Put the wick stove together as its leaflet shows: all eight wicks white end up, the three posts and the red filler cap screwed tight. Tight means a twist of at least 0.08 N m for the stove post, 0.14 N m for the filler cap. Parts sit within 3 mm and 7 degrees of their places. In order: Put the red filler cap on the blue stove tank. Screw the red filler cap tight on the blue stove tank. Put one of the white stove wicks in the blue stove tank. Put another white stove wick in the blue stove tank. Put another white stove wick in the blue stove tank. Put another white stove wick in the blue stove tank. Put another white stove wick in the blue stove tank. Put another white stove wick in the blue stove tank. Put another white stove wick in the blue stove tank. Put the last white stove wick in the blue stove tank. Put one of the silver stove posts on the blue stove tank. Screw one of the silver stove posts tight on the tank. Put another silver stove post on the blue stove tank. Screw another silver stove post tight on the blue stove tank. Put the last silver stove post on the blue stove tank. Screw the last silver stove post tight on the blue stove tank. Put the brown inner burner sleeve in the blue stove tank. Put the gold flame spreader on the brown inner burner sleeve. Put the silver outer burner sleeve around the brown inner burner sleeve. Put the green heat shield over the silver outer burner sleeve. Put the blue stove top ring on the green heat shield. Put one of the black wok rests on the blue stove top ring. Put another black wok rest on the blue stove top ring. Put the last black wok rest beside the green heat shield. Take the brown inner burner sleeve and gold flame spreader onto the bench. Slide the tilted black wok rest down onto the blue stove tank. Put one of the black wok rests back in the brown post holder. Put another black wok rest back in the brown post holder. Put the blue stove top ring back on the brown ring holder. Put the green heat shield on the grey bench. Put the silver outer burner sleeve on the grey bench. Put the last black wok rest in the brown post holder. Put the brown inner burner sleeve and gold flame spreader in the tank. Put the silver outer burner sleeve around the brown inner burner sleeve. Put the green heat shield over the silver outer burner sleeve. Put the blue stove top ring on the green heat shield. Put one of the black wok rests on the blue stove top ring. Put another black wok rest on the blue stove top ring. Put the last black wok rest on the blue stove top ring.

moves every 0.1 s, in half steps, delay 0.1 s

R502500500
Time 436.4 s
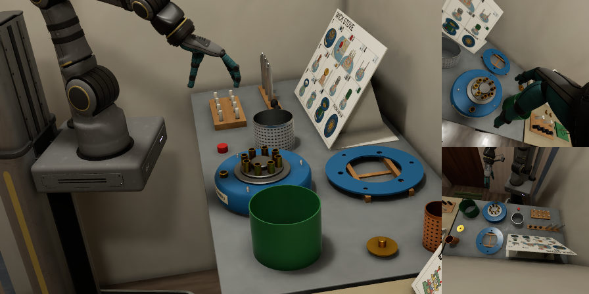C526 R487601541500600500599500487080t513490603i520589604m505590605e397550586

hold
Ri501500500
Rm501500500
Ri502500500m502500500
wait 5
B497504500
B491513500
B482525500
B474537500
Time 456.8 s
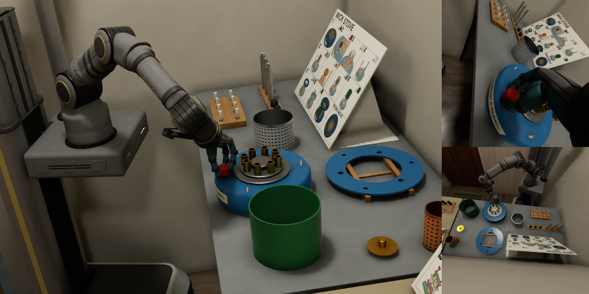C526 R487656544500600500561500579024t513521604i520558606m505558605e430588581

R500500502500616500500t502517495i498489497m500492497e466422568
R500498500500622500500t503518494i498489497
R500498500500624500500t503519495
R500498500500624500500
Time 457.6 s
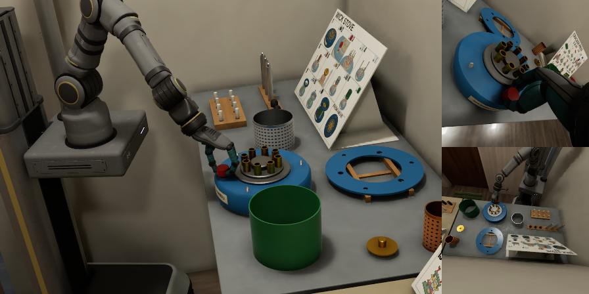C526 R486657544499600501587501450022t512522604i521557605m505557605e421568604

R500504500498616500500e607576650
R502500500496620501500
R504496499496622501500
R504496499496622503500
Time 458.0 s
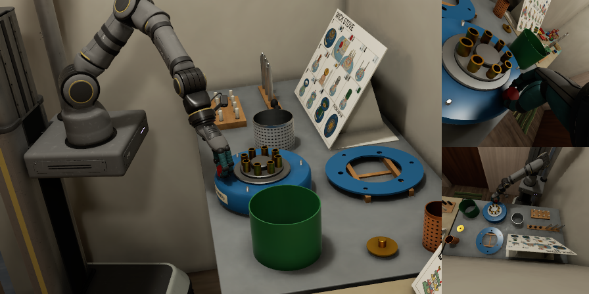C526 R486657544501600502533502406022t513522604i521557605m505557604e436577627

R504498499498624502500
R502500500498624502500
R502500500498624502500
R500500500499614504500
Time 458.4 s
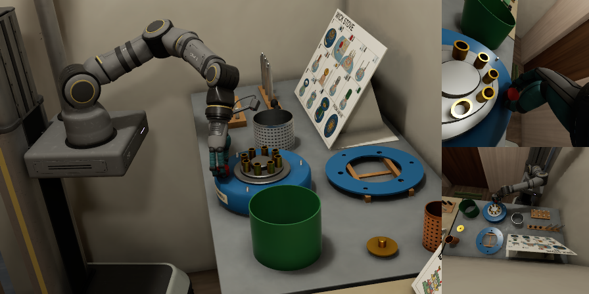C526 R487657544502600501460501408022t511522604i520557605m505557605e450602635

R500500500499578504500
hold
R500498500500510502500t506519494i498489497
hold
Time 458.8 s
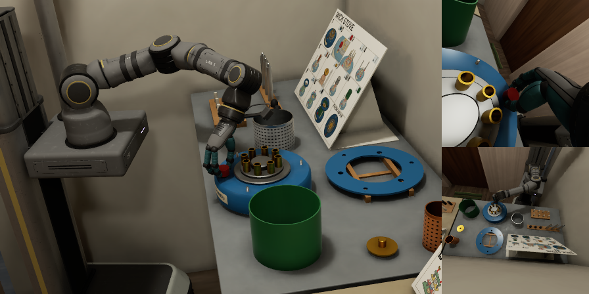C526 R487657544501600499425500434022t511522604i520557605m505557605e454610625

Rt505513497i498491498m500495499
Rt503509498i499494499m500496499
Rt500503500i500498500m500499500
R500500498500490500500t499500500i501500500m500500499e502506510
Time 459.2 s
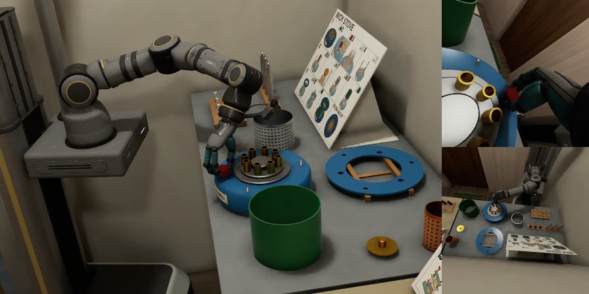C526 R487657544500600500425500434023t512521605i520557606m505557605e454610624

R500500498502452500500t500499500i500501500m500501500
R500500500502414500500t500499500i500502500m500502500
R500498500500386500500t500498500i500503500m500503500
R498498500498380500500t500495500i500505500m500506500
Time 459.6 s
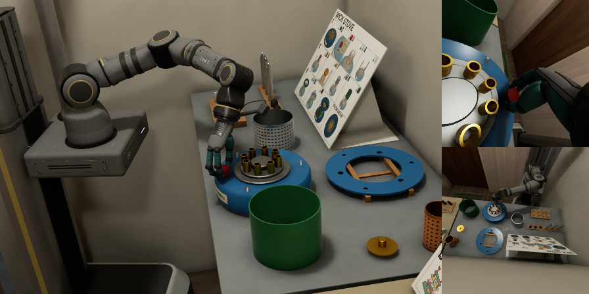C526 R487657544501600501449501414027t512519605i521559606m505559605e453608630

R498500500498378500500
R498502500500378500500t501497499m500502500
R498504500500376500500i499501499
R498504498500378500500t501500500
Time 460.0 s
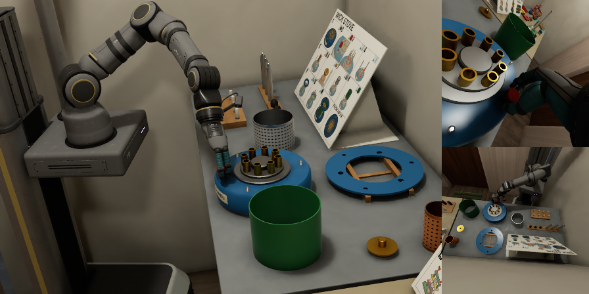C526 R487657544500600501521501402035t512515604i521563606m505564605e444589635

R500498500500384498500e385392351
R502490500500388498500
R504488499499386496500
R504490497499382496500
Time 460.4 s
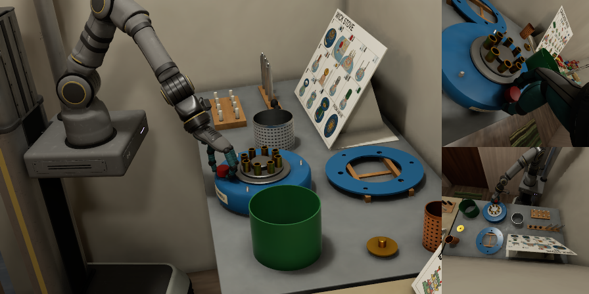C526 R486658545498600501580502440035t512515605i520563605m505563605e426569612

R504492497501378496500
R504496497502376498500
R502498498502376500500
R502500500504376499500e539566427
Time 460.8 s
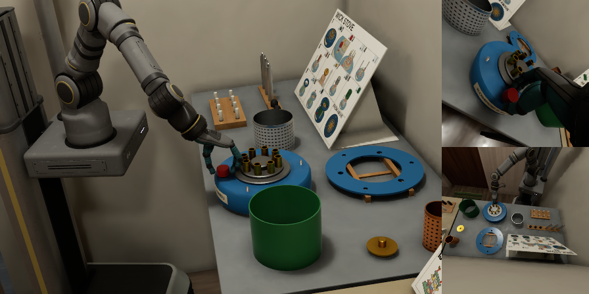C526 R487657544500600499600500509035t512515605i520563605m505562605e421570597

R500500500504376499500
R498502500502380502500t500502500i500499500m500499500
R498502500502410502500t500506499i500496500m501496500
R498502500502450502500t500506499
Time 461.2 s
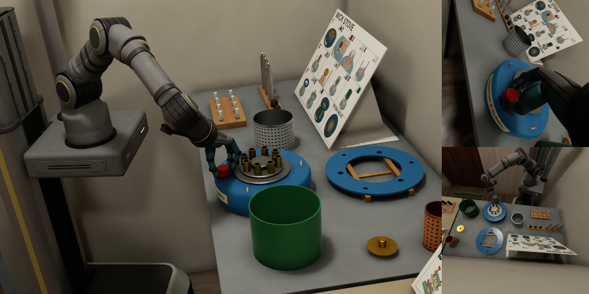C526 R487657544500600499567500574034t512516605i520563605m505562605e428583584

Rt500505500i500496500m500496500
Rt500501500i500496500m500495500
Rt500498500m500500501
R500500500500504500500i500496500m500501500
R500500500500534500500t501506499i500499500m500498499
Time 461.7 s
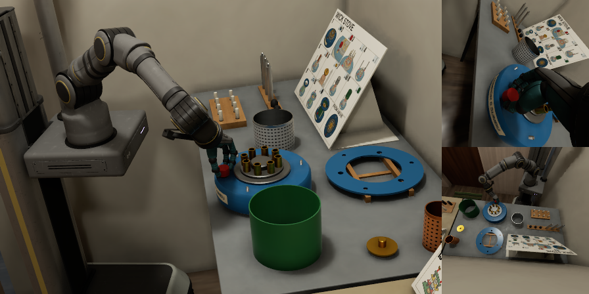C526 R487657544500600500557500582026t512519604i520558605m505558606e430588581

R500500500500574500500t501514498i500496499m500494498
R500498500500608500500
R500498500500620500500i499495498
R500498500500624500500t502513497i499494499m499494498
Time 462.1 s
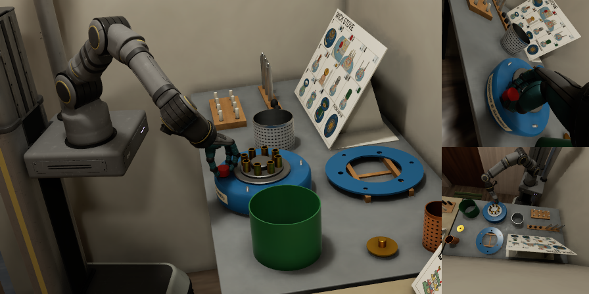C526 R487657544500600500582500557023t512521604i520557605m506557605e426580586

R500500500500622500500t503515495i499493498m499493497
R500500500500622500500t503517495m499492497e482456577
R500500500498622502500t503517495i498492498m500492497
R500500502498620502500
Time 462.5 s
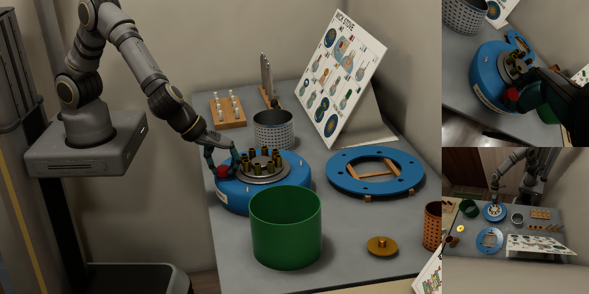C526 R487657544500600501599500486022t512522604i520557605m505556605e421570598

R500502502498614502500
R500504500500612500500
R500502500498614500500e614594655
R502498500496620501500
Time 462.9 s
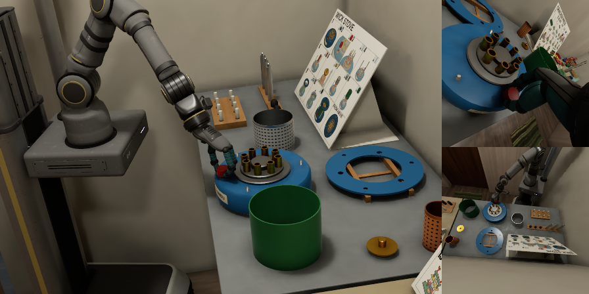C526 R486657544500600502565501424022t513522604i520558605m505557605e427570615

R504496499496622503500
R504496499496624503500t499516495
R504498499498624502500
R502498500498624502500
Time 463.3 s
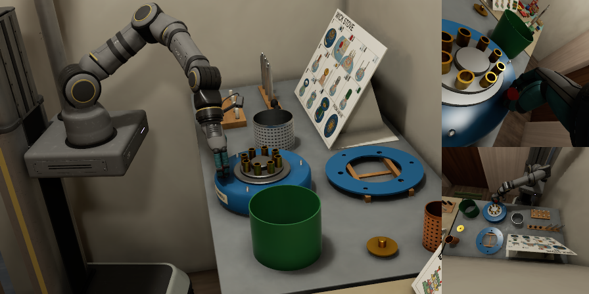C526 R487657544501600501498501400022t513522604i520557605m505556605e446594637

R500498500499624504500
R500500500499600504500
R498500500501560504500t504517495
R498498500500524502500
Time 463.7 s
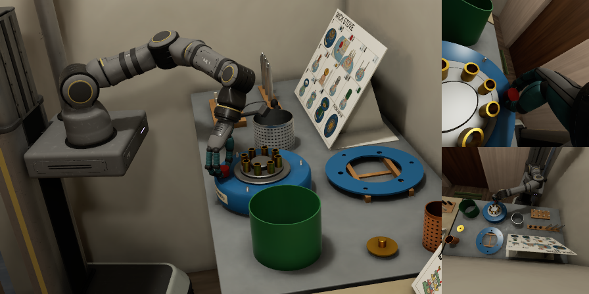C526 R487657544501600499432500427022t510522604i520557605m505557605e454609627

hold
Rt503511497i499495498m500495498
hold
hold
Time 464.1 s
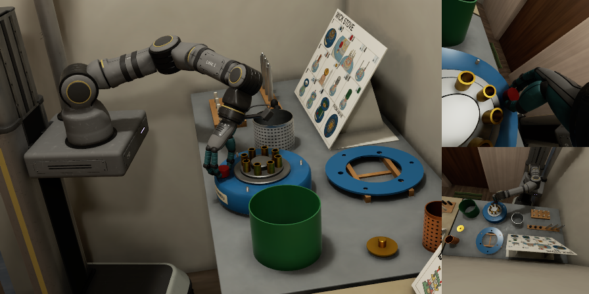C526 R487657544500600499424500434022t512522604i520557605m505556605e454610624

hold
hold
R500496498
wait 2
Rt502509498i500496499m500496499
R500496498500492500500t501503500i500499500m500499500
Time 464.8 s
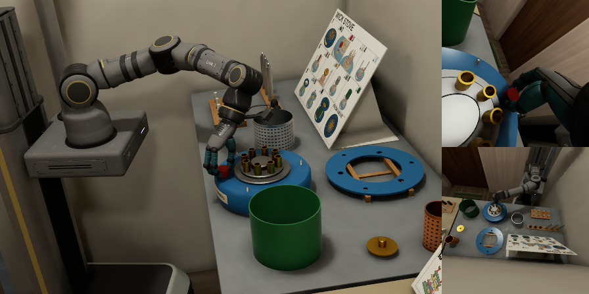C526 R487657544500600500425500434023t512521604i520557605m505557605e454610624

R500496498500456500500t500499500i500501500m500501500e492490544
R500496500502416500500t500499500i500502500m500501500
R500498500500388500500t500499500i500502500m500502500
R498498500500380500500t500498500i500503500m500502500
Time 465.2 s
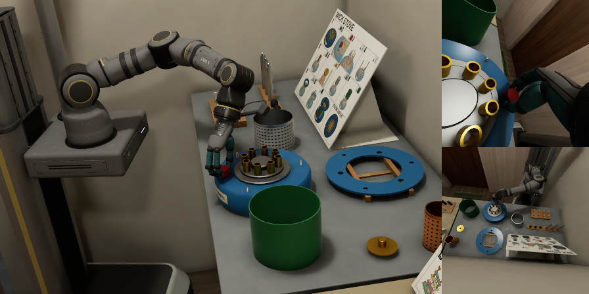C526 R487657544500600501448501414027t512519604i520559605m505558605e453608630

R498500500498378500500t500497500i500503500m500503500
R498502500500378500500i500501500
R498504500500378500500m500503500
R498504500500378500500i500501501
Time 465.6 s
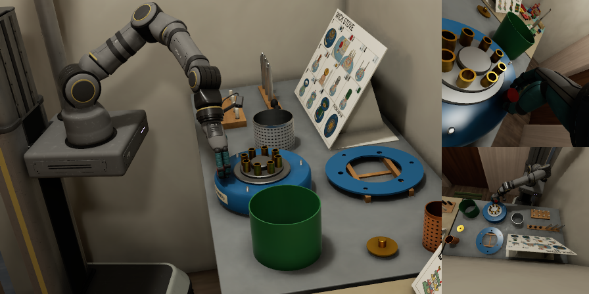C526 R487657544500600501520501402032t512516604i520561605m505561605e444590636

R500500500500384498500
R502492500500390498500i500502500e395428357
R504488499500390498500e424468382
R504490499500386498500e457498406
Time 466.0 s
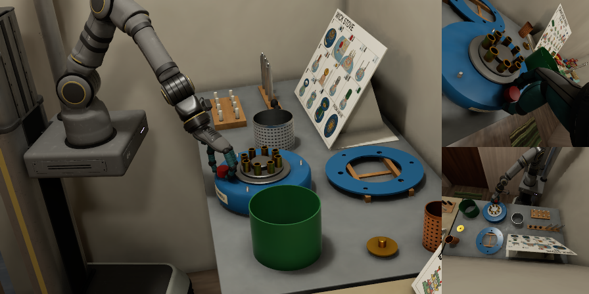C526 R486658544498600500578501437034t512516604i520562605m505563605e425569612

R504492497501380496500e486518417
R502496498504378497500
R502498498504376497500
R502500500504376499500
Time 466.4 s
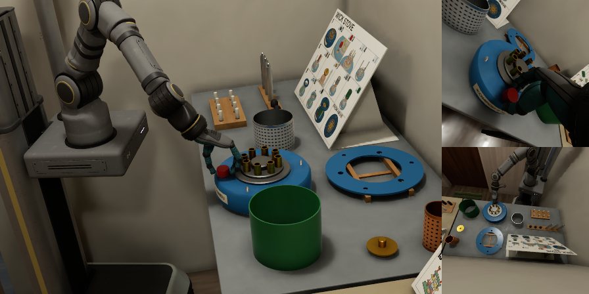C526 R487657544499600499600501505034t512516604i520563605m505563605e421570597

R500502500504376499500
R498500500502376500500t501501500m500499500
R498502500502402500500t501505500i500496500m501495500
R498502500502442502500
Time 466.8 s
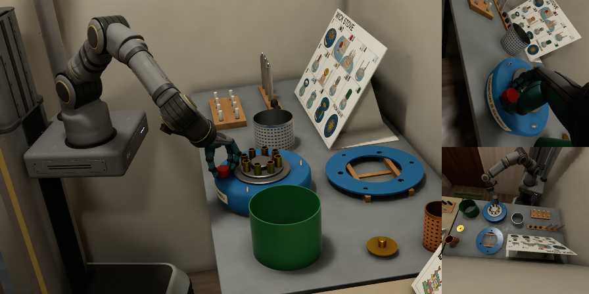C526 R487657544501600499570500572033t512516604i520563605m505562605e427582584

R498500500502478502500t500505500m500495500
Rt500499500i500496500m500495500
Rt500499500m500500499
R500500500i500496501
R500500498500526500500t500505499i500501500m500497499
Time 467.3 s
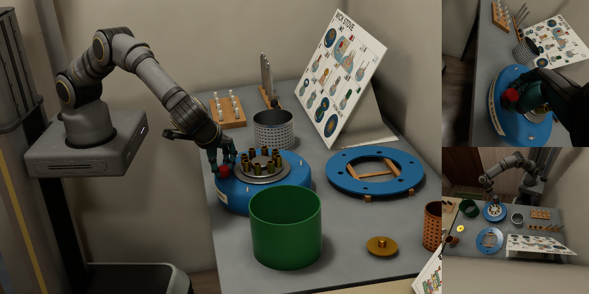C526 R487657544500600500556500583026t513518605i520558605m505558606e429588580

R500500500500568500500t501512498i499497499m500493499
R500500500500604500500t501515497i499495498m499491498e468424557
R500498500500620500500t501511498m499493498
R500498500500622500500t502512497m500493498
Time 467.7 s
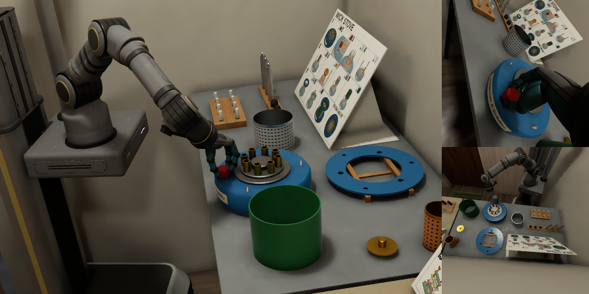C526 R487657544500600500580500560023t512521604i520558605m505557605e426581585

R500498500500624500500t502514496i499494498m500492497
R500498500500624500500t502516495i499493498
R498500502500624500500t502518495i499492498m500491496
R498500502500618502500
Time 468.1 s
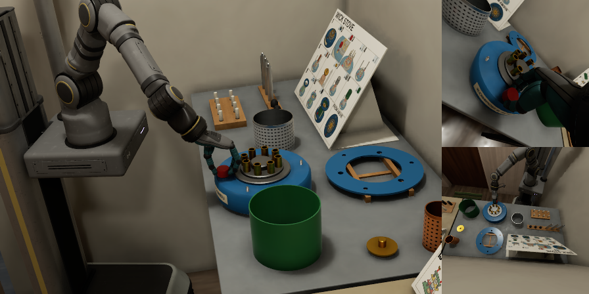C526 R487657544500600500599500489022t512521604i520557605m505556605e421570597

R500502502500612502500e546504599
R500504502500608502500t503516495m499489496
R500502500498612502500
R502498500496616503500
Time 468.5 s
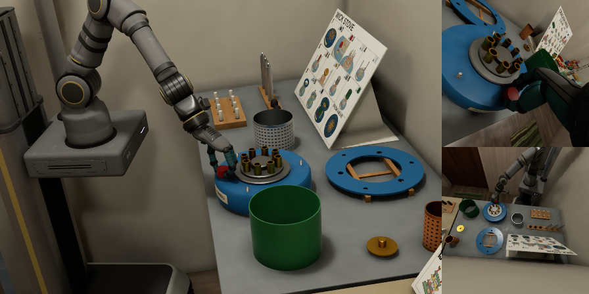C526 R486658544500600502569501427022t512522604i520558605m506557605e426569613

R504496499496620503500e611654633
R504496499496622501500
R504496499496624501500
R504498499498624502500
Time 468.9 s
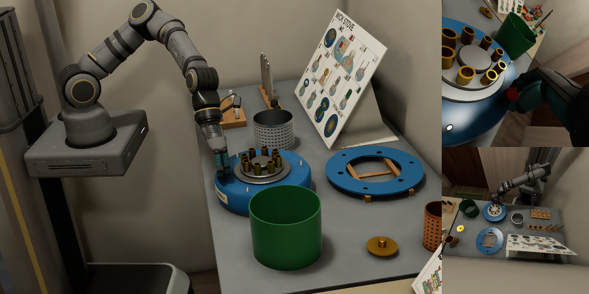C526 R486657544501600502504502400022t513521604i520557605m505555605e445591636

R502498500499624504500
R500498500499612504500
R500498500499574504500
hold
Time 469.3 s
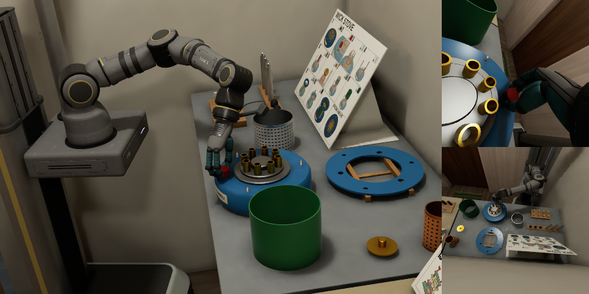C526 R487657544501600500435500424022t512521604i520557605m504555605e453608628

hold
hold
Rt503516496i499494499m500492497
R500498498500492500500t501507499i500497500m500496499
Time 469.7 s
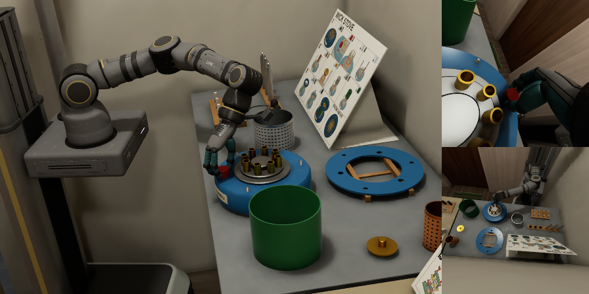C526 R487657544500600500425500434022t512521604i520557605m504555605e454610624

R500498498500458500500t500499500i500500499m500501500
R502498498502418500500t500499500i500501500e481466569
R500498500502388500500t500499500i500502500m500502500
R500498500500378500500t500499499i500503500m500502499
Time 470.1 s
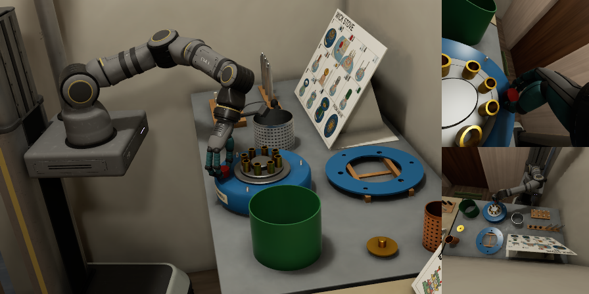C526 R487657544500600501448501415026t512519604i520558605m504557606e453607629

R498500500498378500500t500497500i500504500m500503500
R498500500498378500500t500496500i500504500m501506500
R498504500500378500500m501504500
R498504500500378500500t501499500
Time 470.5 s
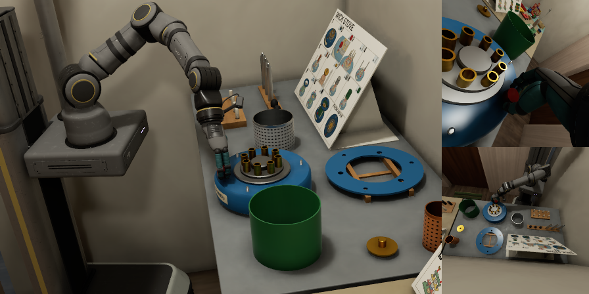C526 R487658544500600501520501402033t512516604i520562605m505562605e444590635

R500500500500384498500
R502492500500390498500e395430357
R504490499500390498500e424470382
R504490497500386498500
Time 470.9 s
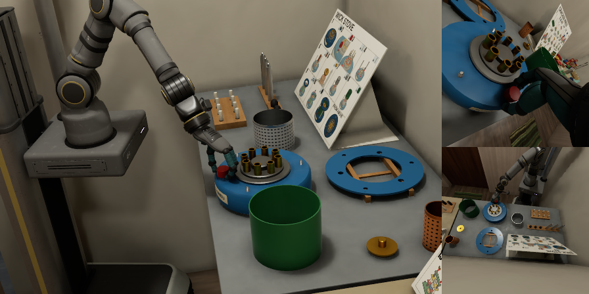C526 R486658545498600500578501438034t513515604i520563605m505563605e425569612

R504492497501380496500
R504498497504378497500
R502498498504376497500
R502500500504376499500
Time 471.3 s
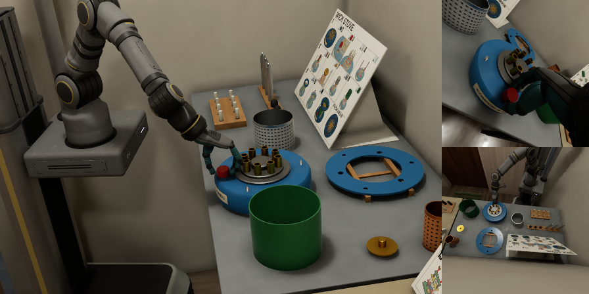C526 R487657544500600499600501505034t513515604i520562605m505562605e420570597

R500502500502376500500m500501500
R498502498502378502500
R498502500502402502500t500505500i500496500m500496500
R498502500502442502500
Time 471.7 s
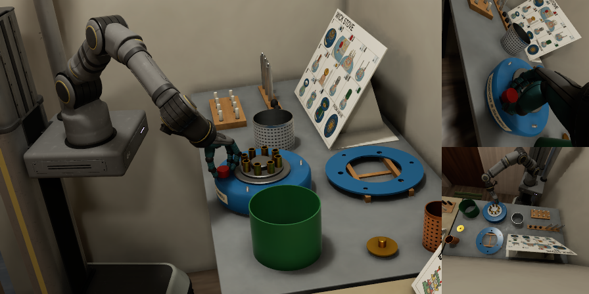C526 R487657544501600499570500572034t513516604i520563605m505562605e426581584

Ri500496500
Rt500504500i500496500m500496500
Rt500499500i500496500m500501500
Ri500496500
R500500500500526500500t501505499i500499500m500498499
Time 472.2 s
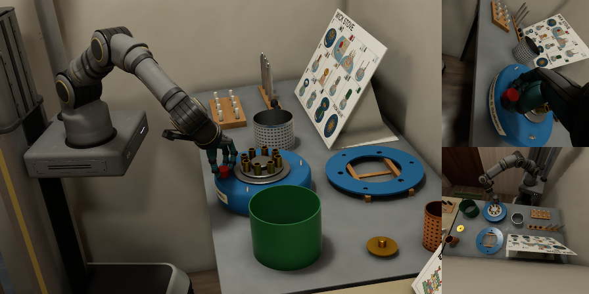C526 R487657544500600500557500582026t513519604i520558605m505558605e428588580

R500500500500566500500t501512498i499496499m500494499e483450536
R500500500500602500500
R500498500500618500500t501508498m500496499
R500498500500622500500t501510498i499495499
